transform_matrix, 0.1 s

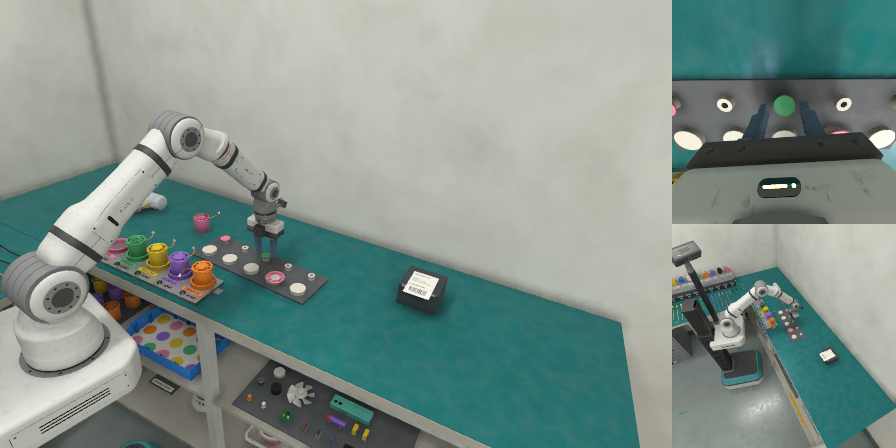R 674 77 41, 0 0 -100, 26 -96 0, 45. Base. Camera -89 -823 807, 68 55 -48, 66 -75 7
matrix: 0.965 0.264 -0.002 0.674 0.264 -0.965 -0.002 0.077 -0.003 0.001 -1.000 0.041; gripper: 0.045
base: 0.000 0.000 0.000

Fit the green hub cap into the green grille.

matrix: 0.965 0.264 -0.002 0.675 0.264 -0.965 -0.002 0.077 -0.002 0.001 -1.000 0.038
